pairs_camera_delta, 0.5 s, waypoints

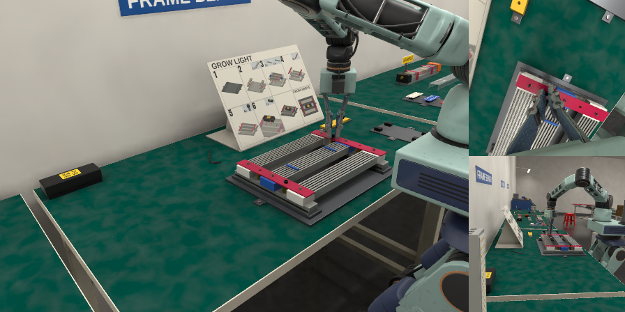R 295 -74 1113, 4 91 42, 98 4 -19, 8. Base. Camera 1302, -5 -90 -43

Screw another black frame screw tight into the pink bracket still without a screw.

position x=+0 y=+1 z=+2 grip=+10 | base forward=+0 left=+0 turn_left=+0.0
